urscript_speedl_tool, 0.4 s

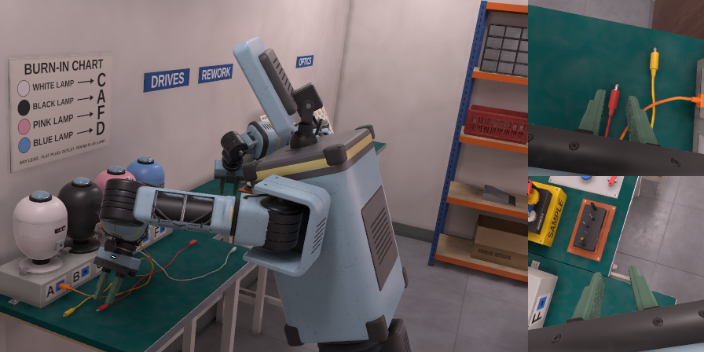R -59 624 1901, -4 89 45, 100 0 10, 34. L -342 773 1358, -22 86 -45, -89 0 45, 29. Base. Camera 807, 3 28 96, 99 -10 0

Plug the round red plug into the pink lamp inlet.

speedl(in_tool([0.000, 0.000, 0.000, 0.00, 0.00, 0.00]), a=5) # right
rq_move(177) # right
speedl(in_tool([-0.008, 0.000, 0.015, 0.00, 0.00, 0.00]), a=5) # left
rq_move(188) # left
set_base([0.000, 0.000, 0.000])
